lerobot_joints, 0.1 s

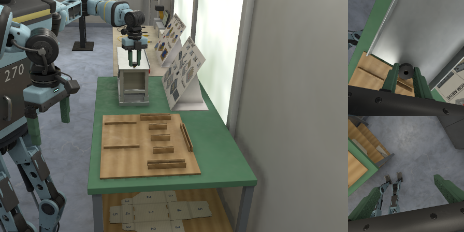R joints -21 135 30 107 124 -71 36, 425 -323 328, 0 0 -100, 0 -100 0, 110. L joints 83 102 -75 119 92 -86 154, 280 523 219, 0 0 -100, 69 73 0, 28. Torso joints 504. Base. Camera 930 -980 772, -25 86 -45, 95 31 5
{"right_j1.pos": -21.4, "right_j2.pos": 135.3, "right_j3.pos": 30.3, "right_j4.pos": 107.2, "right_j5.pos": 123.9, "right_j6.pos": -70.5, "right_j7.pos": 35.7, "right_grip.pos": 100, "left_j1.pos": 82.6, "left_j2.pos": 102.4, "left_j3.pos": -74.7, "left_j4.pos": 118.8, "left_j5.pos": 92.2, "left_j6.pos": -85.9, "left_j7.pos": 153.5, "left_grip.pos": 25, "t1.pos": 504.2, "forward.pos": 0.0, "left.pos": 0.0, "turn_left.pos": 0.0}

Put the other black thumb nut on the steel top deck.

{"right_j1.pos": -21.5, "right_j2.pos": 135.3, "right_j3.pos": 30.3, "right_j4.pos": 107.2, "right_j5.pos": 123.9, "right_j6.pos": -70.5, "right_j7.pos": 35.7, "right_grip.pos": 100, "left_j1.pos": 82.3, "left_j2.pos": 102.3, "left_j3.pos": -75.1, "left_j4.pos": 118.7, "left_j5.pos": 91.9, "left_j6.pos": -85.2, "left_j7.pos": 152.5, "left_grip.pos": 16, "t1.pos": 504.2, "forward.pos": 0.0, "left.pos": 0.0, "turn_left.pos": 0.0}
